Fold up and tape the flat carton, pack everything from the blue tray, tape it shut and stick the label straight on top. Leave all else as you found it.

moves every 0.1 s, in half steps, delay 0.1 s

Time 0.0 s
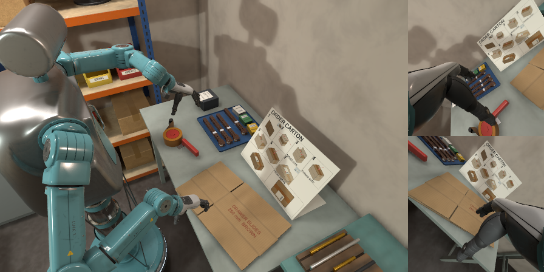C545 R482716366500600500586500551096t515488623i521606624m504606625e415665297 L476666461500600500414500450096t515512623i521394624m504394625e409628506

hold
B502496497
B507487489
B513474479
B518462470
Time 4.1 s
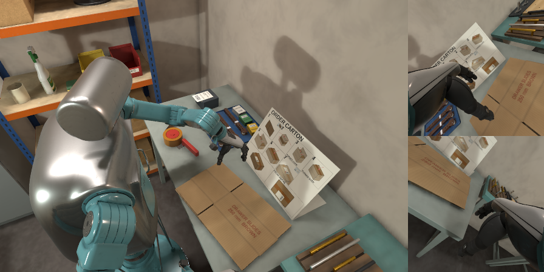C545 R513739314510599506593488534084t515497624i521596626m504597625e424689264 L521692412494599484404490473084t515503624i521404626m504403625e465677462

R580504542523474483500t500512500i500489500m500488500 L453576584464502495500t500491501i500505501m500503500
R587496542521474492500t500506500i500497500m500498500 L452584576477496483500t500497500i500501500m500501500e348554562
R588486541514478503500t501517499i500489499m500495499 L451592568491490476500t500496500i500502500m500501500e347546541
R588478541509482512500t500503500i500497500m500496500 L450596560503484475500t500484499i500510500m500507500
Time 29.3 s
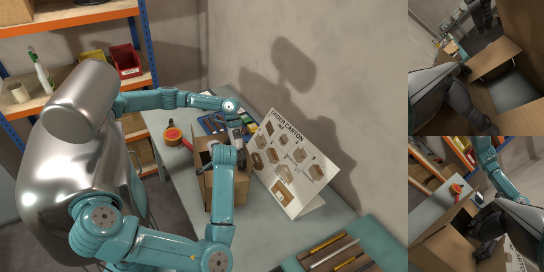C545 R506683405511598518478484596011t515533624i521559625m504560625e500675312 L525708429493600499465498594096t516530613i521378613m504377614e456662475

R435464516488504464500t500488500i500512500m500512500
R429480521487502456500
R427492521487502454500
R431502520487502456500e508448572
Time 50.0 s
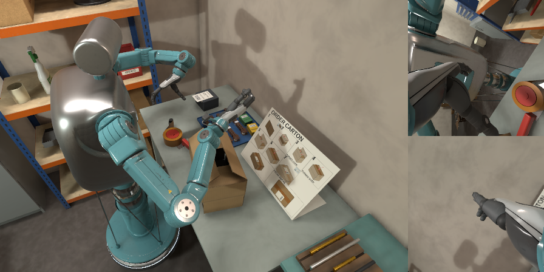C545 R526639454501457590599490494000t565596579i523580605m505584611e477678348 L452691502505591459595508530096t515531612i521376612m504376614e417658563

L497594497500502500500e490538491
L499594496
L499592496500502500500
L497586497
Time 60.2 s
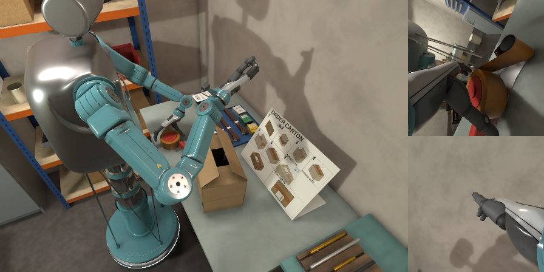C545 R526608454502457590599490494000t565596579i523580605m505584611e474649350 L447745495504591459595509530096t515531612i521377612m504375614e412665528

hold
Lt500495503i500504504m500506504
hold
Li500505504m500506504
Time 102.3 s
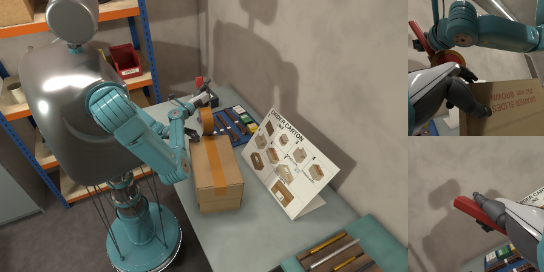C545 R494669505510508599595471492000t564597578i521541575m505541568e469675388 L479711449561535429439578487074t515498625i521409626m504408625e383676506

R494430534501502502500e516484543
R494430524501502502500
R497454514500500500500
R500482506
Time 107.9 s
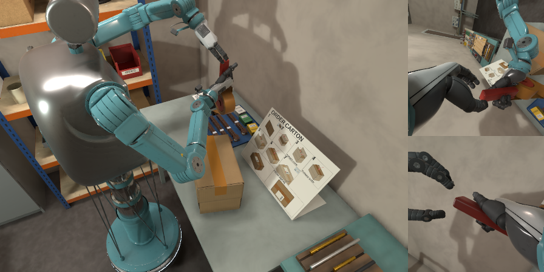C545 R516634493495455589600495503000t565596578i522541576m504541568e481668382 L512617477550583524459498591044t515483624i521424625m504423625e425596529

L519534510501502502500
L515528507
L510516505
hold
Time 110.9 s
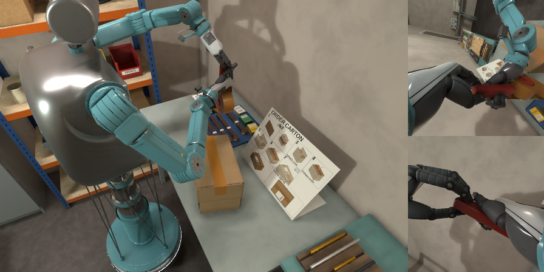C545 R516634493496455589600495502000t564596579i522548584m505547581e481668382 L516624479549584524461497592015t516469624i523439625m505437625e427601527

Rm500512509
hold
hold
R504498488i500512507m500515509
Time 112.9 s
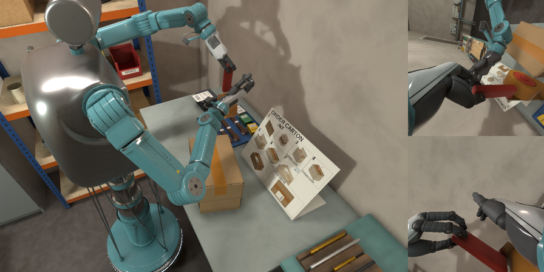C545 R528630463502456590600495495000t564596580i523581605m505584611e481663355 L522625467551584520468497595015t516468624i523439625m503437626e437601521

B500483452
B500489467
B500496486
hold
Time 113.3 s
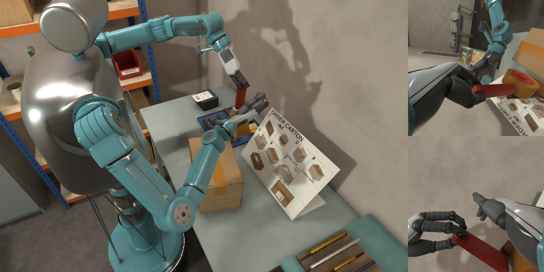C545 R536630435515456589598495481000t564596580i523581605m505584611e474663337 L530625441553584513482497598015t516469624i523438625m503438625e454601508

hold
R507514480478502504500 L487500511500502500500 B500500499
R516528458458498507500 L475502518500506500500
R515528454455480511500 L463500527500508500500
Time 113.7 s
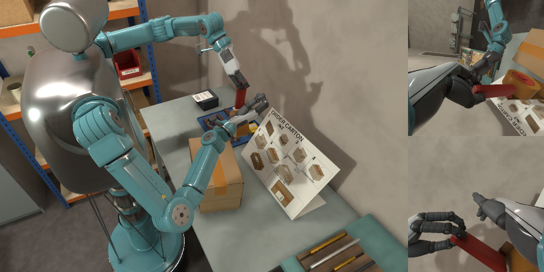C545 R537632435516461591598495480000t564596580i523581605m505584611e474661334 L529625442554584512483497598015t516469624i523438625m503438625e454601509

R510522464461460517500 L458500535500508500500i497526488m502515493
R506520459468450523500 L452500544498508501500
R501522446470452522500 L449502547498510501500
R490534435468458501500 L443502547498512501500
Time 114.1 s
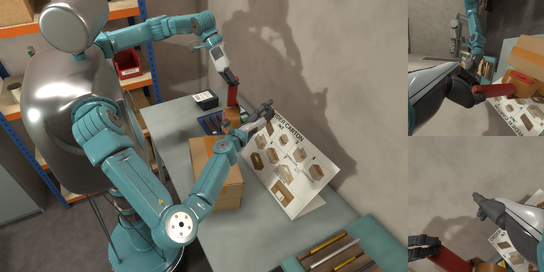C545 R538638426496489599600503504000t564596580i523581605m505584611e477644317 L521625449555583509489497599015t516468624i519438625m505438625e449604519

R481550432472464476500e460528485 L438502551500512500500
R475566435477472457500e451554499 L436504556500514500500
R476572436482476447500 L433506560498514501500
R473578435485474444500 L432508562498514501500e430514557
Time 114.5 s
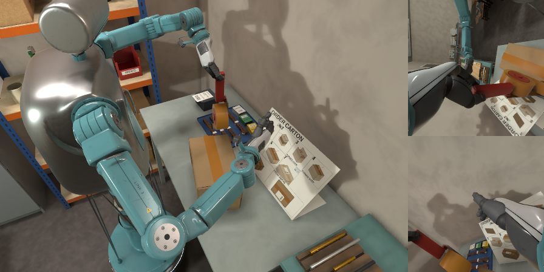C545 R534648412471512595595495529000t564596580i523581605m505584611e470646313 L509626459556583503497498600015t517469624i518438625m505439625e438608531

R468576433488470445500 L428508564498514501500e422514555
R463576431490466446500 L426508564498516501500t502463482i502525488m500513494e418514550
R460578429492466445500 L425512567498516501500
R459580426492468445500 L425514567500516500500
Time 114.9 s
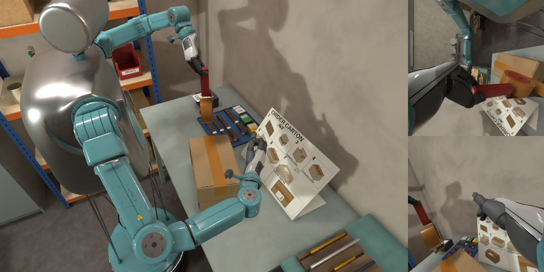C545 R528665397462534586579464549000t564596580i523581605m505584611e463655315 L494628472556583497508499600015t517469624i519438625m505439625e422611542

R458584424492470445500 L425516567501516502500
R456586425492470445500 L425516567499516503500
R456586425493470447500 L425518567498516501500
R457580426493472449500 L427520566498514501500
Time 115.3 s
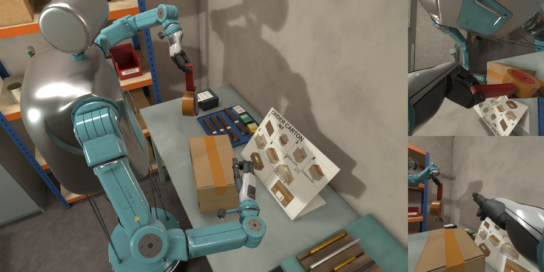C545 R519683380462554576547441565000t564596580i523581605m505584611e461659317 L478632486556583490519499598015t515469624i521438625m505438625e403614549

R461568436494474455500 L429520566498514501500
R474542461495482474500e505492496 L430522563498514501500
R491518486496492491500 L431522560498514501500
L437522558501514502500
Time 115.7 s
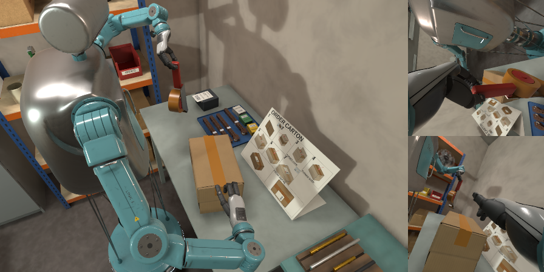C545 R512696367468566568517433573000t564596580i523581605m505584611e461658317 L463636499555582484529500596015t515468624i521438625m505438625e382613551

L440520557500514500500
L443520552498512501500
L445518547498510501500
L452516542501510502500
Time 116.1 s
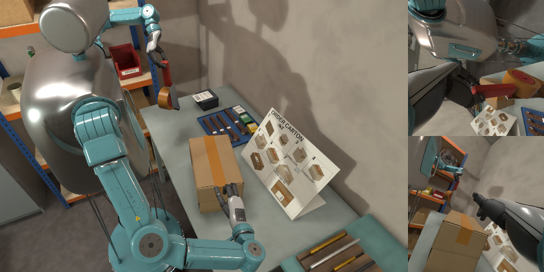C545 R512697367468567567516434573000t564596580i523581605m505584611e461658317 L450641511553582478538500592015t515468624i521438625m505438625e367607549

L457516538501510502500
R500500500 L463514533500508500500
L469510527500506500500
L480506516
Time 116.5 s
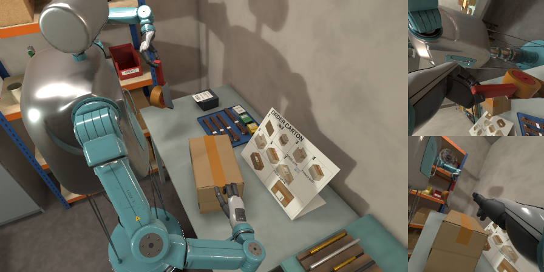C545 R512697367468567567516434573000t564596580i523581605m505584611e461658317 L441645519552582474544500590015t515468624i521438625m505438625e360603547

hold
hold
hold
hold
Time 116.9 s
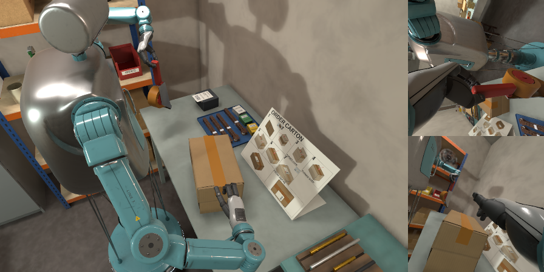C545 R512697367468567567516434573000t564596580i523581605m505584611e461658317 L438646521551582474546500589015t515468624i521438625m505438625e358602546

L500496500
R499502498
L499496498
L499496498
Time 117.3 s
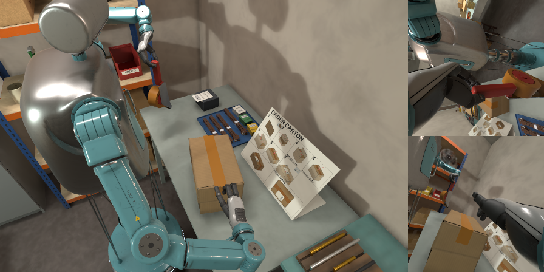C545 R512697367468567567516434573000t564596580i523581605m505584611e461658317 L438646521551582474546500589015t515468624i521438625m505438625e359602546

hold
hold
hold
Rt502497502i500501502
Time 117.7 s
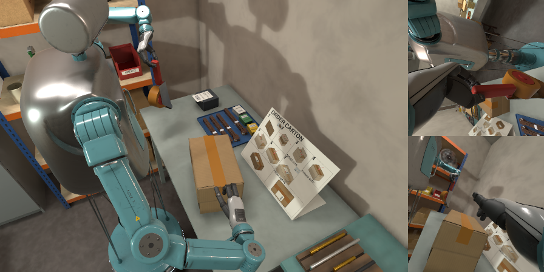C545 R512697367468567567516434573000t564596580i523581605m505584611e461658317 L438645521551582474545500589015t515468624i521438625m505438625e358602546

Rt512478515i499506511m500503503
Rt506447533i499515518m500508507
Rt478420542i498520516m499513511 L500498500i499525489m500515493
Rt443414528m499518510
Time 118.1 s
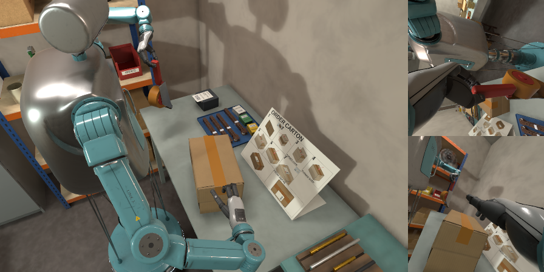C545 R512697367468567567516434573000t574574595i522589617m505588615e461658317 L438645521551582474545500589015t515468624i521438625m505438625e358602546

Rt451442512i499504502
Rt467469498i500502499
Rt488489497
Rt493495498i500503499
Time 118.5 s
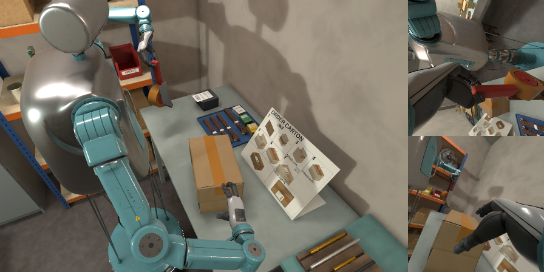C545 R512697367468567567516434573096t522492625i521603625m504606625e461658317 L438645521551582474545500589015t515468624i523439625m506437626e359602546

Lt505464482i497524489m499516492
R500508500e498516507 L500506500e501510502
R500522500e495538515 L500520500e503522501
R500536500e494556519 L500534500e503532501
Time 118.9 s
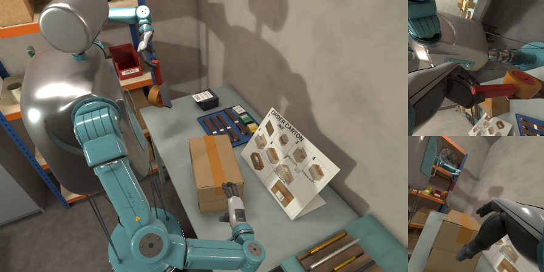C545 R512698367468567567515434574096t515488623i521605624m504606625e461659318 L438646521551582474545500589015t515468624i518438625m505438625e359603546

R500548500e497562520 L500546500498500501500i503526489m500513494e502534499
R500554500e500562522 L500552500e502536499
R502550499e499556515 L500546500e502536499
R500546500e500554511 L500542500e502536499
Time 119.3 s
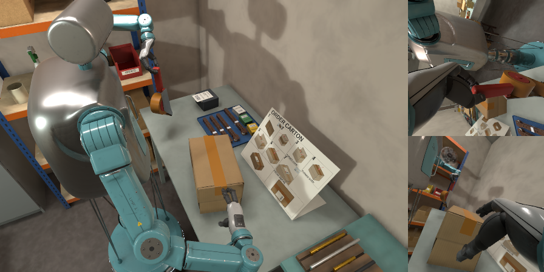C545 R512707367468567567516434573096t515487623i521606624m504606625e460672322 L438656521551582474545501589015t516468624i518438625m503439625e359610546

R500544500e500552511 L497544499e502536499
R500540500e499550509 L500538500t502464483i501526488e500532500
R500540500e498548507 L500536500e502532499
R500540500e498550507 L498538501e502534499
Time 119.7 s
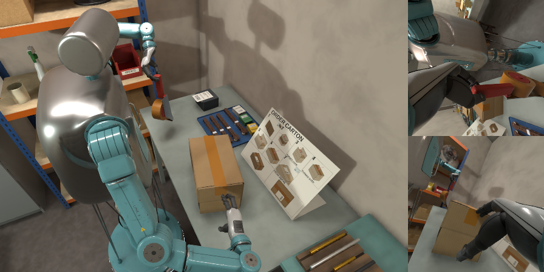C545 R512717367468567567516434573096t515487623i521606624m504606625e460682324 L439665521551582474545500589015t516468624i519438626m503439625e359617546

R500542500e499552509 L497540499e500534500
R499538498e497552510 L497538499e499532498
R499530498e497550508 L499528498e499532498
R500516500e497538508 L500514500e499522498
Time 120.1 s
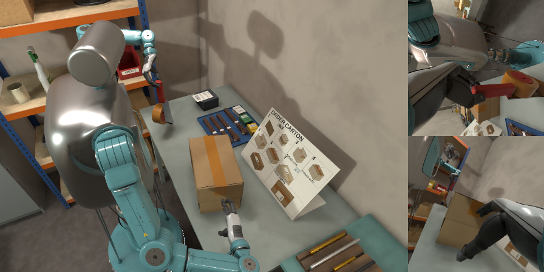C545 R512725367468567567516434573096t515487623i521606624m504606625e460693326 L438674521551582473546500589015t516468624i520438625m503438625e359624546

L498502501
hold
hold
hold
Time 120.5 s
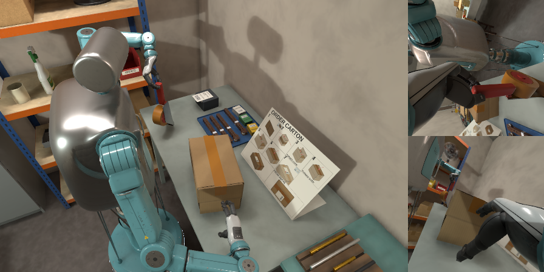C545 R512727367468567567516434573096t515487623i521606624m504606625e459698327 L438675521551582474545500589015t516468624i520438625m503438625e359627545

Lt502464483m502514493
hold
L502498499
L520506490505508507500
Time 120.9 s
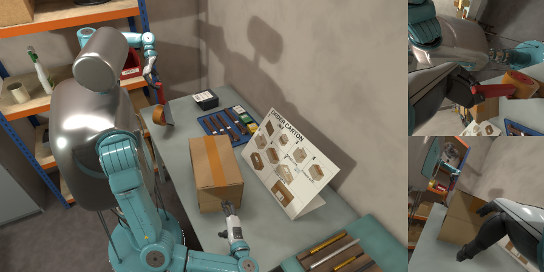C545 R512727367468567567516434573096t515487623i521606624m504606625e459698327 L438676521551582473546501589015t515468624i521438625m505438625e359627545

L541516478510516515500
L553520471512520519500
L553516469512518521500
L548512463513518518500
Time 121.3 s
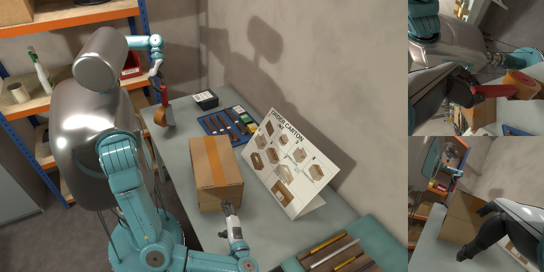C545 R512727367468567567516434573096t515487623i521606624m504606625e459698327 L445679517541587474554500584015t514468624i521438625m505437625e372638551

L548510456513520517500
L547510448509522512500
L546512442506522504500
L544518434503524501500
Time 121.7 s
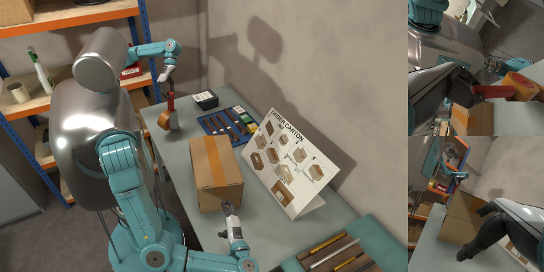C545 R512727367468567567516434573096t515487623i521606624m504606625e459698327 L454682508527593476566501575015t514468624i521438625m505437625e395653552

L543522426501526502500e591528474
L545530421501520502500
L550538419503512501500t506465484m500517492
L551548425503506501500
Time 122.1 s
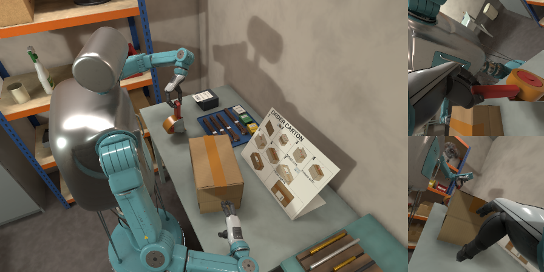C545 R512727367468567567516434573096t515487623i521606624m504606625e459698327 L464686493521594474577500563015t513468624i521438625m505436626e414660546

L548554435
L540560448501500502500
L532564460
L521570475
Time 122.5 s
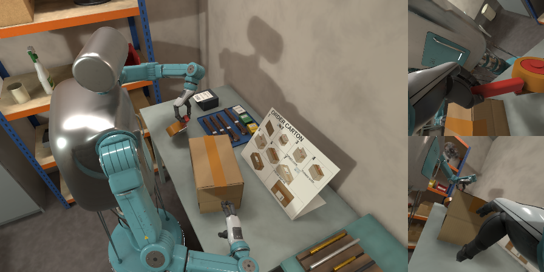C545 R512727367468567567516434573096t515487623i521606624m504606625e459698327 L474697479519595476579500561015t513468624i521439625m505436626e428666537

L510574488500500500500t508465483i499524489m499518491
L506578493501500502500
L505580492
L505578492501500502500e498524484
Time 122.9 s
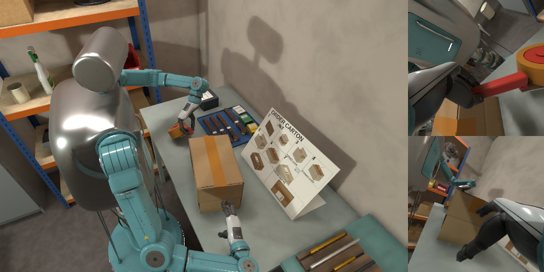C545 R512727367468567567516434573096t515487623i521606624m504606625e459698327 L477712475518596477579500561016t511468624i520439625m503436626e430673532

L505576492e500522483
L506572493e500522483
L504568494501500502500
L504562494504500505500
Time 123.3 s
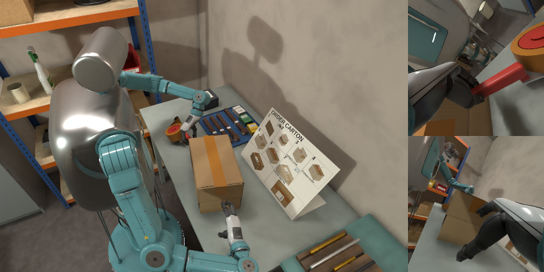C545 R512727367468567567516434573096t515487623i521606624m504606625e459698327 L478729473517596478579500561016t512469624i520439625m503436626e430678528

L504556494510498509500
L504548494512498508500t509464483m502518491
L504536494510500509500
L503526497507500506500
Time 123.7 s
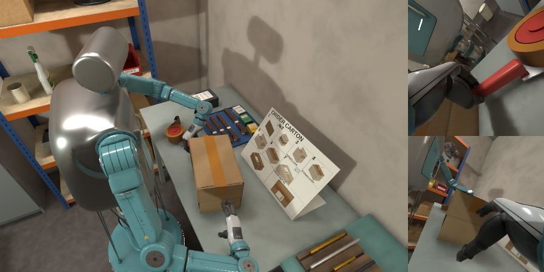C545 R512727367468567567516434573096t515487623i521606624m504606625e459698327 L479741472512598485579500561016t513470624i520440624m503437626e434682522

L501518497506498504500
Lt509462482i500521491
L500504500
hold
